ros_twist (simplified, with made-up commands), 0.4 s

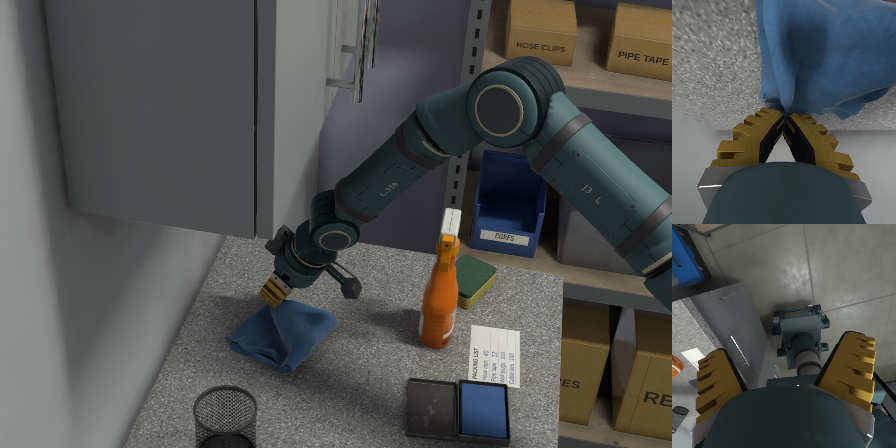R 459 75 248, 0 0 -100, 0 -100 0, 87. L 232 796 52, 10 47 -88, -98 21 0, 1. Camera -905 384 1058, 78 22 -59, 31 -95 5

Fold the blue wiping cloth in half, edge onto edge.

right_twist: {linear: {x: 0.000, y: 0.000, z: 0.000}, angular: {x: 0.00, y: 0.00, z: 0.00}}
right_gripper: {position: 0.087}
left_twist: {linear: {x: 0.002, y: -0.008, z: -0.032}, angular: {x: 0.07, y: -0.01, z: 0.00}}
left_gripper: {position: 0.001}
